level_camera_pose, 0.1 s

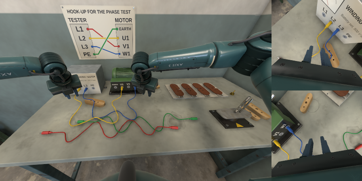R 59 294 388, 20 90 38, 87 1 -49, 25. L -329 294 370, -25 90 34, 81 0 59, 26. Base. Head -4 35. Camera 390, 0 58 81, 100 0 0
R515574347520590538587501451025 L418574343475590534581500559026 B500500500 E500500

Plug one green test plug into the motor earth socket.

R525574343526591534578501437025 L421574339470590530571500571026
